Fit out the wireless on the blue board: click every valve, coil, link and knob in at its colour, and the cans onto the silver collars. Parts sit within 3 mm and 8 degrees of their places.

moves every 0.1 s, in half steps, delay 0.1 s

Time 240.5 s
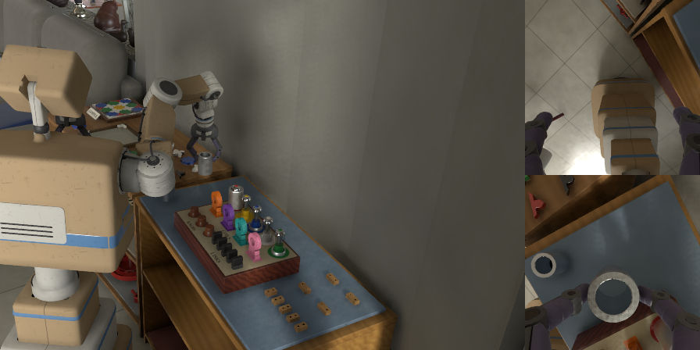C528 R466724705501598521600500498043t500471645i500530646e438649643 L362711673500600500600500495126t500575646i500426647e317633641

R565478412e506456477
R567486410e514466482
R567490410e519476487
R565488412e526474485
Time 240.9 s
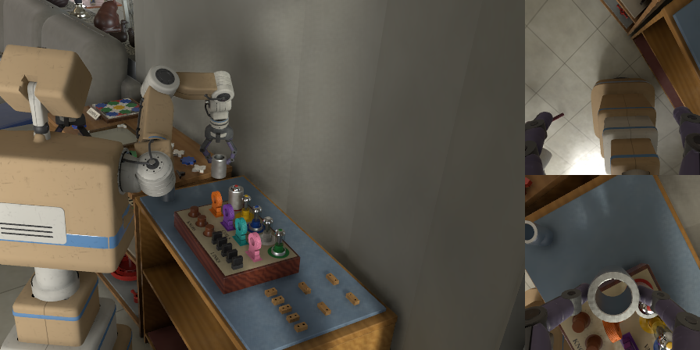C528 R482719685500598522600500498043t500471645i500530646e439637638 L362711673500600500600500495126t500575646i500426647e317633641

R567488410e535470482
R565488412e538478485
R566490412499500497500e544486489
R564492414e548490488
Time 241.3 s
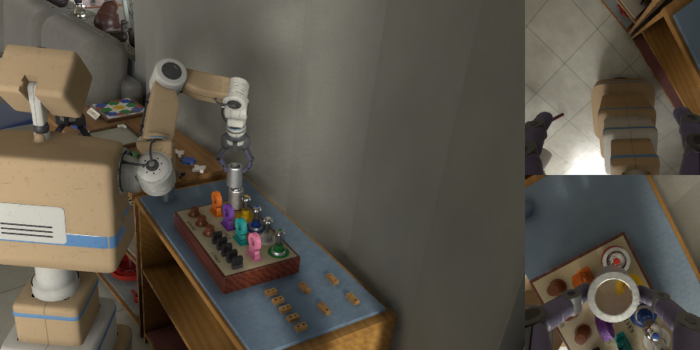C528 R494717668501598521600500498043t500471645i500530646e445632634 L362711673500600500600500495126t500575646i500426647e317633641

R561496417e552494490
R556502424e551498491
R543510440
R528514461
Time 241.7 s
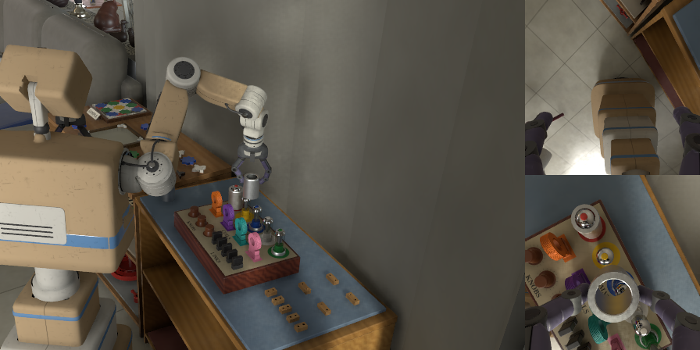C528 R509717649501598521600499498043t500471645i500530646e458630631 L362711673500600500600500495126t500575646i500426647e317633641

R513510479
hold
hold
hold
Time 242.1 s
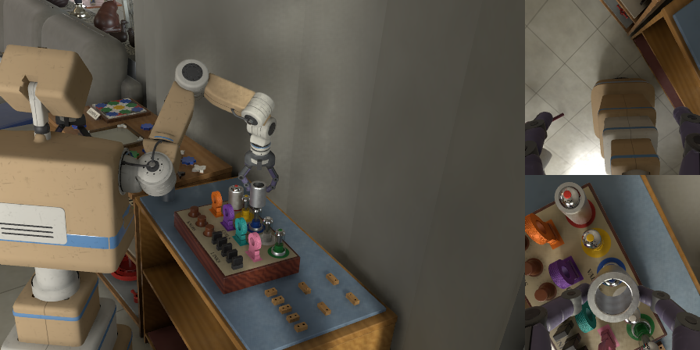C528 R512719645501598521600499498043t500471645i500530646e460631631 L362711674500600500600500495126t500575646i500426647e317633641

hold
hold
R497496501
hold
hold
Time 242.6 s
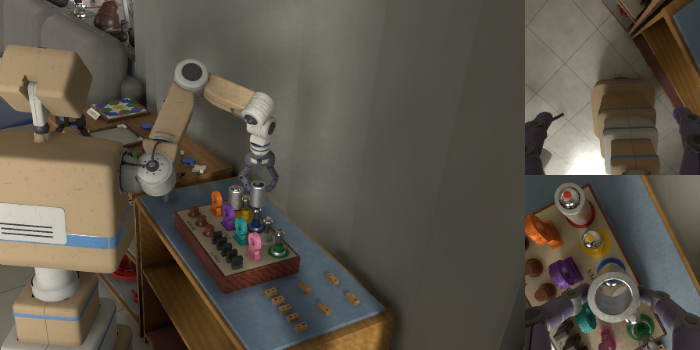C528 R512719645502598521600499498043t500471645i500530646e460631631 L362711673500600500600500495126t500575646i500426647e317633641

hold
R499512497
R499530497
R499548497
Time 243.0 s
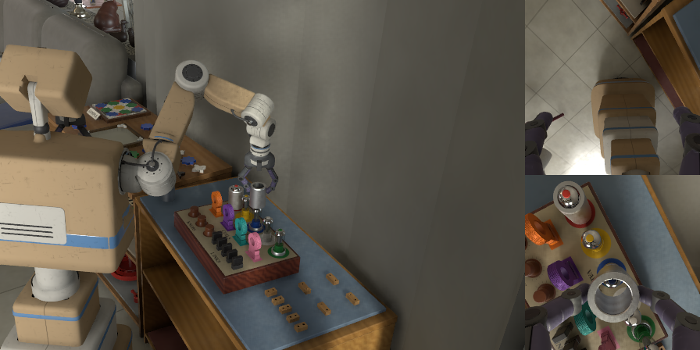C528 R512723646501598521600499498043t500471645i500530646e461633633 L362711673500600500600500495126t500575646i500426647e317633641

R497564497
R497564497
R499554497
R499538497
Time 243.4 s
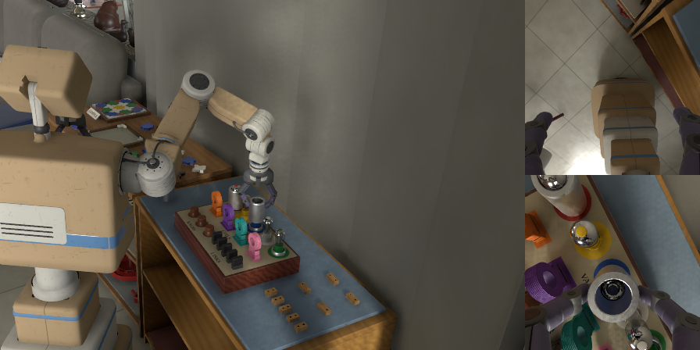C528 R512737646501598520600499498043t500471645i500530646e464642637 L362711674500600500600500495126t500575646i500426647e317633641

R497530497e511518506
R497526497
R499522497
R498520499
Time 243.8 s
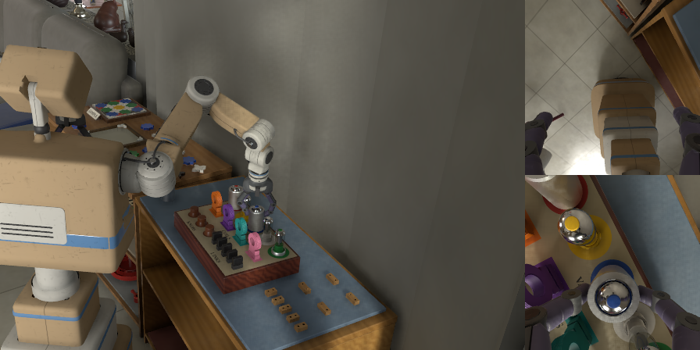C528 R512742645502598521600499498043t500471645i500530646e466645638 L361711673500600500600500495126t500575646i500426647e317633641

R498526499
hold
R501510498
hold
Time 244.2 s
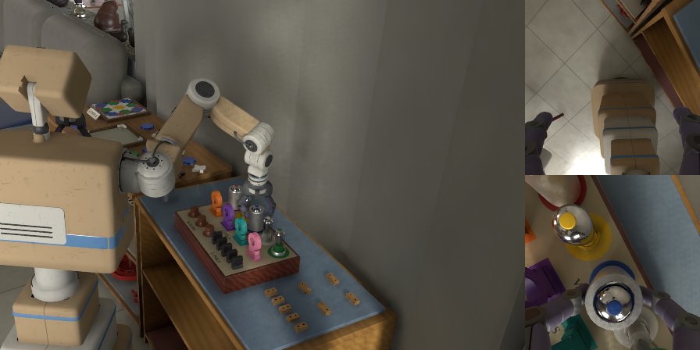C528 R512745646502598521600499498042t500471645i500530645e467647639 L362711673500600500600500495126t500575646i500426647e317633641

hold
R499502497t500524492i500465487
R499498496t500508498i500487498
R499496496t500499500i500501500
R499494497498500499500t500497500i500503500
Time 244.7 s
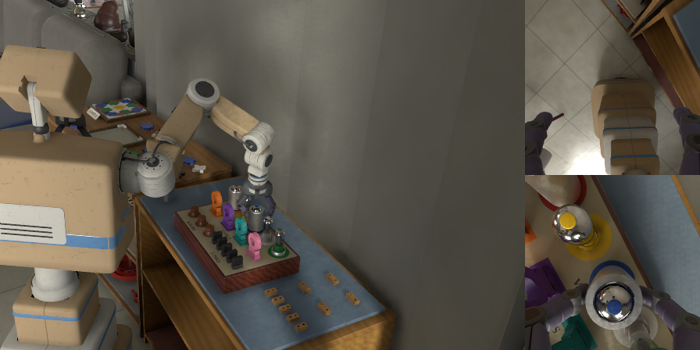C528 R512745645502598521600499498044t500470645i500531646e467646639 L362711674500600500600500495126t500575646i500426647e317633641

R499484497492500499500t500496500i500504500
R498468499483500501500t500492500i500507500
R497452503474500502500t500493501
R497446503470500503500t500496501i500504501
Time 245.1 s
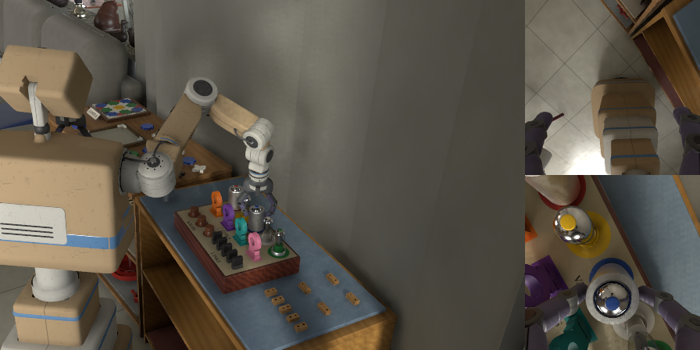C528 R512741645501599512600499498056t500463645i500536646e463644639 L362711673500600500600500495126t500575646i500426647e317633641

R500462500479500501500
hold
R499496497
hold
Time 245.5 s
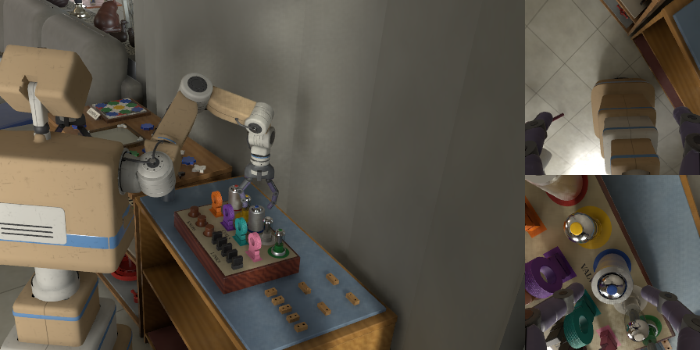C528 R512735646500600499600500498061t500461646i500539647e462643639 L362711673500600500600500495126t500575646i500426647e317633641

Rt500506500i500494500
Rt500512500i500488500
Rt500512500i500488500
Rt500511500i500488500
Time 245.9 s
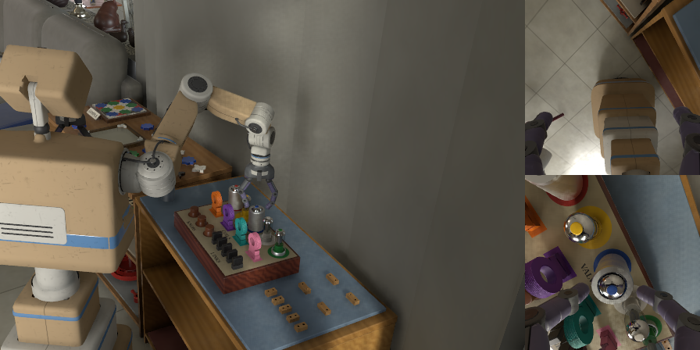C528 R512735646500600499600500498046t500469646i500532647e462643639 L362711673500600500600500495126t500575646i500426647e317633641

Rt500508498i500488497
Rt500503500i500496500
Rt500509498i500488497
Rt500516495i500478492
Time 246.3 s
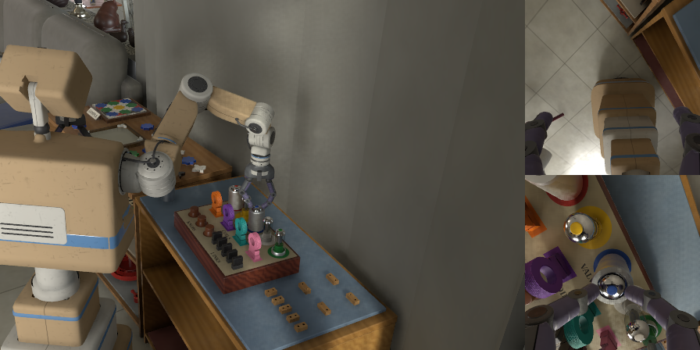C528 R512735646500600499600500498027t500478646i500521646e462643639 L362711673500600500600500495126t500575646i500426647e317633641

Rt500498501i500502501
Rt500492502i500509503
Rt500489503i500512504
Rt500496501i500506501
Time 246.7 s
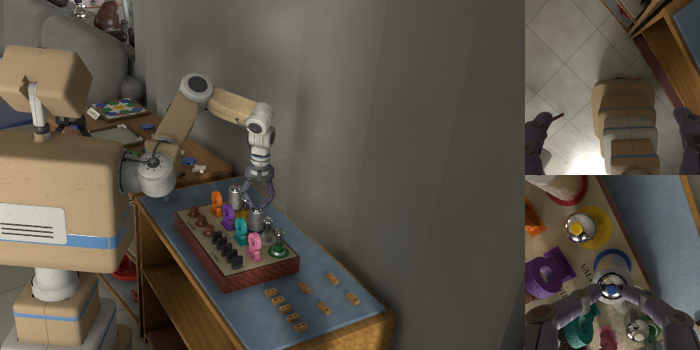C528 R512735646500600499600500498026t500478646i500521647e462643639 L362711673500600500600500495126t500575646i500426647e317633641

R497500497i500501500
R497504497
R498510499
R498516499
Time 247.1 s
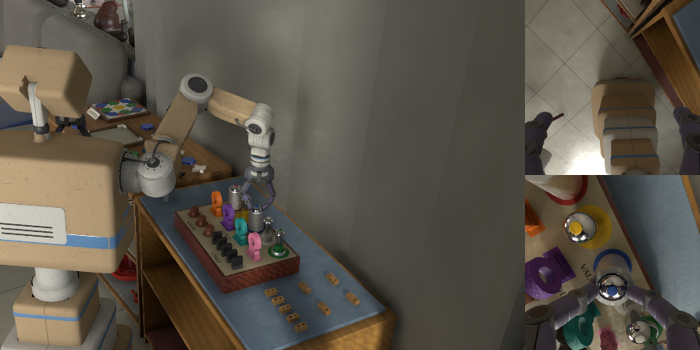C528 R512736646500600499600500498028t500477646i500522646e462644639 L362711673500600500600500495126t500575646i500426647e317633641

R496524499
R496532499t500501499i500501501
Rt500505499i500495500
Rt500510498i500487498
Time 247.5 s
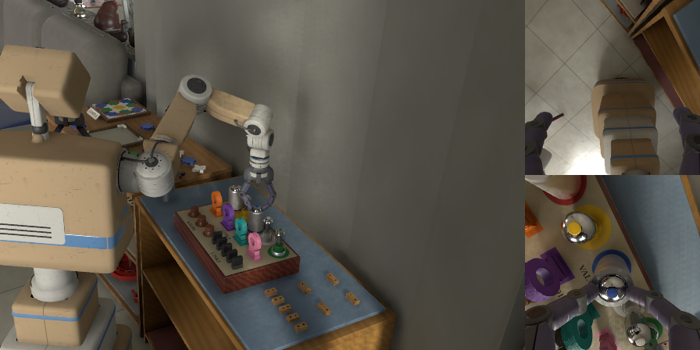C528 R512736646501600500600499498029t500477645i500523644e462645640 L361711673500600500600500495126t500575646i500426647e317633641

R499528497t500517495i500476493
Rt500526489i500465485
R503524497500502500500t500522492i500470488
R503510499t500517494i500475491
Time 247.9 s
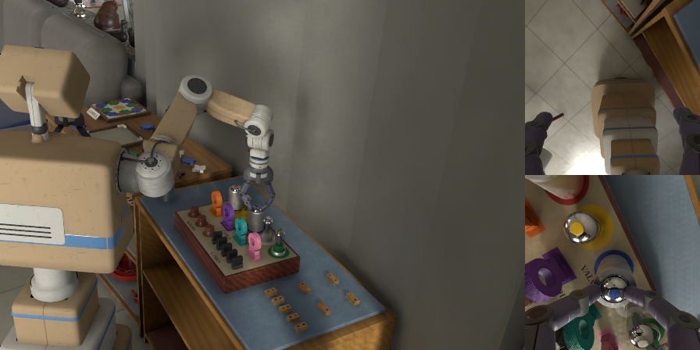C528 R511737646500600500600500498023t500480644i500520644e462645640 L361711673500600500600500495126t500575646i500426647e317633641

R503492499t500513497i500481495
R501474498t500509498i500488497
R499458497t500505499i500495500
R495466496t500501501
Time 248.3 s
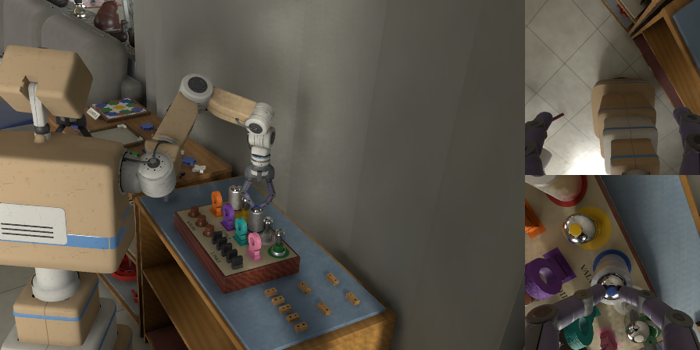C528 R512734646500600499600500498007t500487643i500511642e461644639 L362711674500600500600500495126t500575646i500426647e317633641

Rt500490503i500512504
R499496497t500492502i500510503
hold
hold
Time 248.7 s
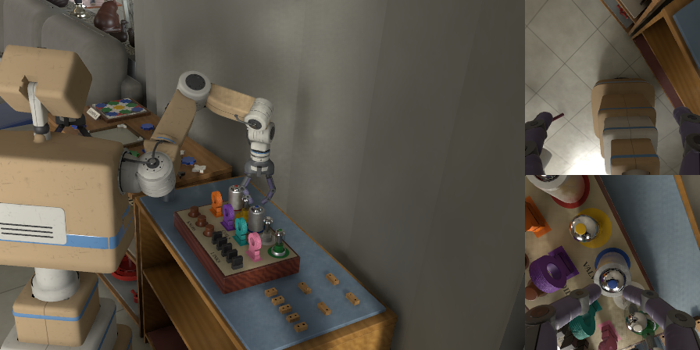C528 R512731646500600500600500497026t500478646i500521646e461641638 L362711674500600500600500495126t500575646i500426647e317633641

R485474506503492499500t500497500i500504500
R472454516506484500500t500486500i500515500
R449460534508478501500t500481500i500520500
R431480549510476501500i500516500
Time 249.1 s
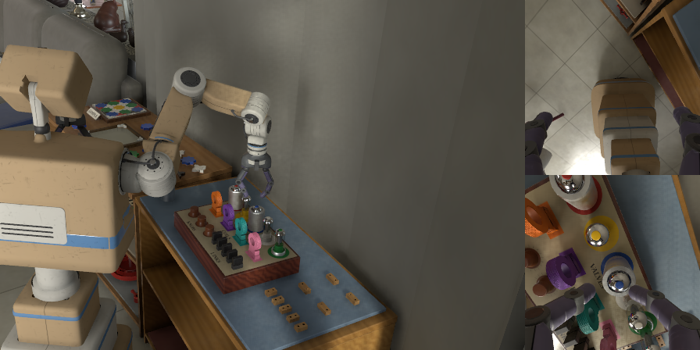C528 R506725650500600503600500508050t500466646i500533647e455638637 L362711673500600500600500495126t500575646i500426647e317633641

R424500559510474501500
R422512559510472503500
R423518557511472504500e460508506
R423520555511474504500e469498498
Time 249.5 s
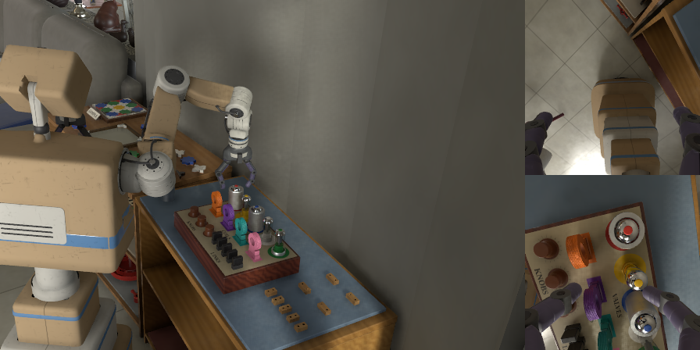C528 R492726662498600509597500525066t500458646i500541646e446639639 L362711674500600500600500495126t500575646i500426647e317633641

R423518557511474504500e473502500
R422518559511472506500e473514506
R422520559511472506500e476520509
R423520557511474506500
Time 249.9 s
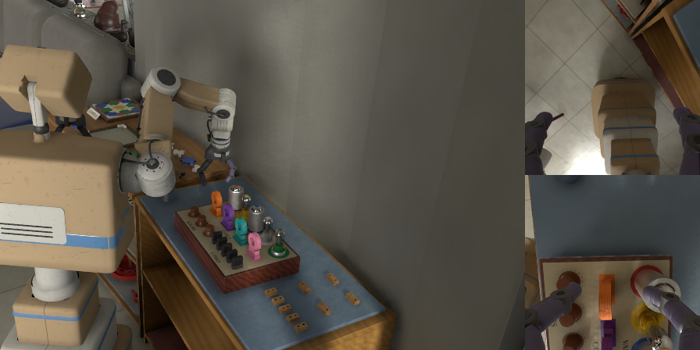C528 R475731675492598516589500545066t500458646i500541646e438640639 L362711673500600500600500495126t500575646i500426647e317633641

R424518557511474506500
R424518557511472506500
R423520557510472508500
R423520557508474507500
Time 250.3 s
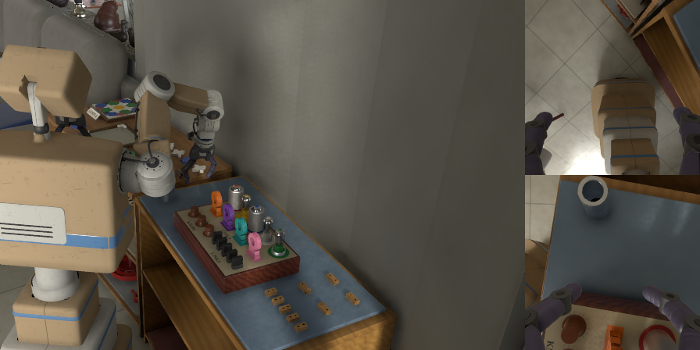C528 R459736689484597520578500562066t500458646i500541646e433645641 L362711673500600500600500495126t500575646i500426647e317633641

R426520558508474507500
R424524557508472509500
R427528556508474509500
R432530554510474509500
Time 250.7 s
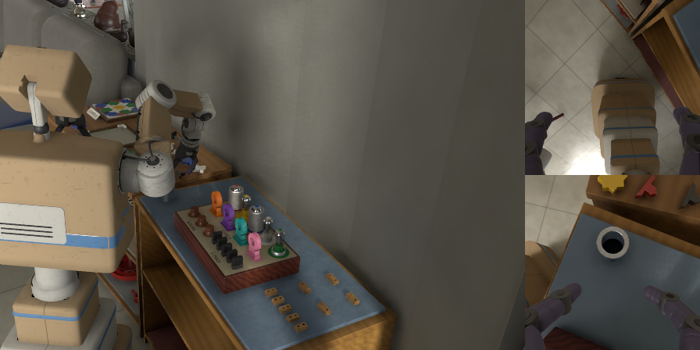C528 R442742702475595520564501577066t500458646i500541646e434652644 L362711673500600500600500495126t500575646i500426647e317633641

R447532541508478509500e527566519
R466530527506486506500e527564515
R484518511503492503500
hold
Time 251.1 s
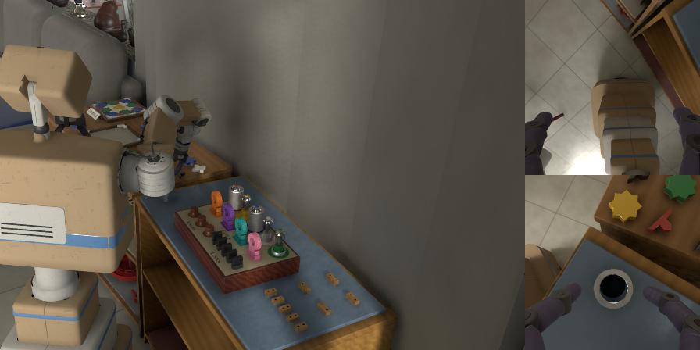C528 R432749711467592520552500585066t500458646i500541646e438664648 L362711674500600500600500495126t500575646i500426647e317633641

hold
hold
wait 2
R500498494
hold
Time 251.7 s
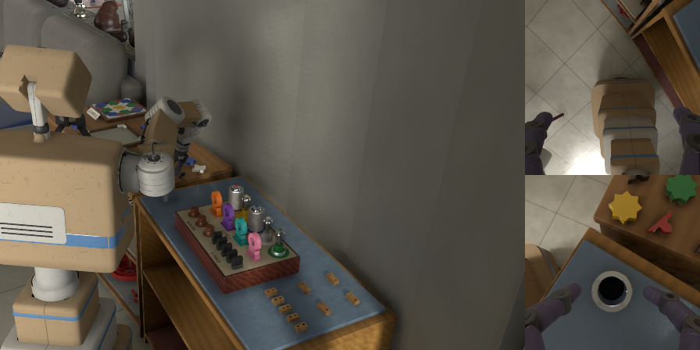C528 R432749711467592520552500585066t500458646i500541646e439666648 L362711674500600500600500495126t500575646i500426647e317633641

hold
R497498495
hold
hold
R499516497t500505500i500495500
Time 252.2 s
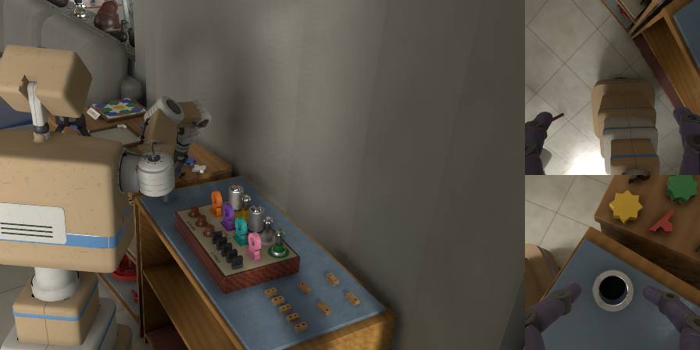C528 R432749711467592520552500585066t500458646i500541646e439665648 L362711673500600500600500495126t500575646i500426647e317633641

R499534497
R501534496t500505500i500495500
R499524496t500505500i500495500
R499512496t500505500i500495500
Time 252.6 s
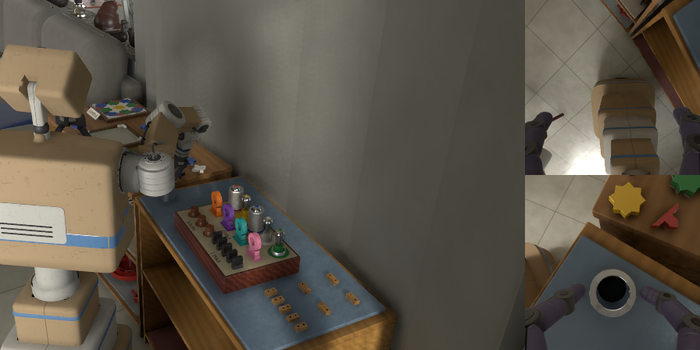C528 R432756711467592520552500585056t500463646i500536646e440671649 L362711674500600500600500495126t500575646i500426647e317633641

Rt500505500i500495500
Rt500505500i500495500
Rt500500501i500499500
Rt500511497i500483496
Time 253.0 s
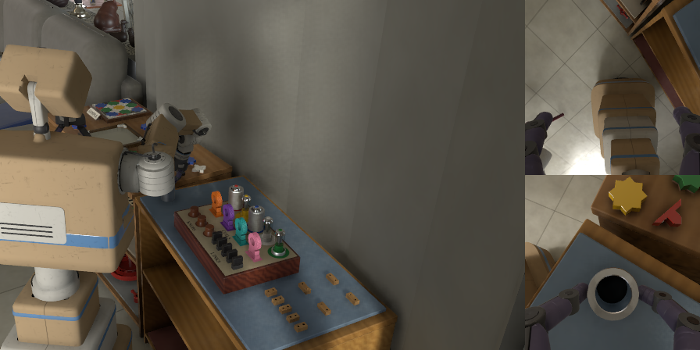C528 R432757711467592520552500585048t500468646i500533647e440671649 L362711673500600500600500495126t500575646i500426647e317633641

Rt500523492i500466488
Rt500532487i500455479
hold
Rt500531488i500454479e510498501
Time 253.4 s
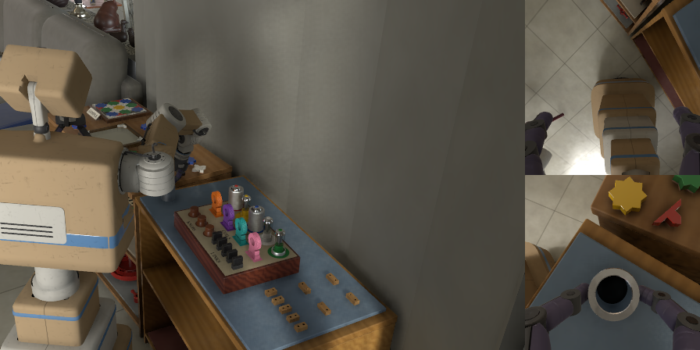C528 R432757711467592520552500585044t500471645i500531646e440671649 L362711674500600500600500495126t500575646i500426647e317633641

R497492495
R497476495500502500500
R499458496500506500500
R502432494500512500500e489446490
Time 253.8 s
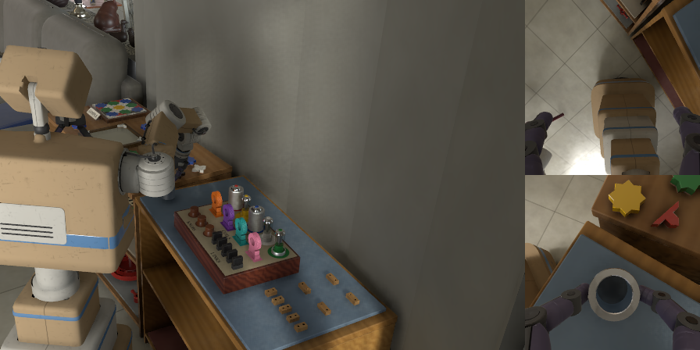C528 R432754711467592521553500585044t500471645i500531646e440668649 L362711674500600500600500495126t500575646i500426647e317633641

R504410489500518500500
R511400478500522500500
R523398469498524499500
R538408455498526499500
